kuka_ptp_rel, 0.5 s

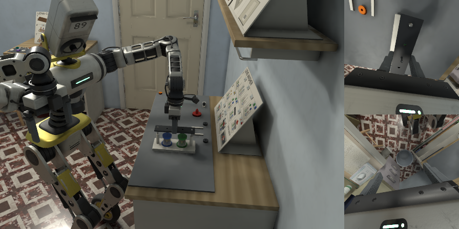R joints -3 115 36 124 -50 100 -133, 278 -292 1080, 0 0 -100, 0 100 0, 110. L joints 107 43 -114 105 -81 75 83, 435 183 872, 0 0 -100, 41 -91 0, 43. Torso joints 337. Base. Camera 922 -746 1539, -41 76 -50, 87 49 2

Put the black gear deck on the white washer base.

L: PTP_REL {A1 -1.46, A2 -0.20, A3 -0.60, A4 -0.14, A5 -1.36, A6 -1.36, A7 0.30}
L: GRIP(34.3)
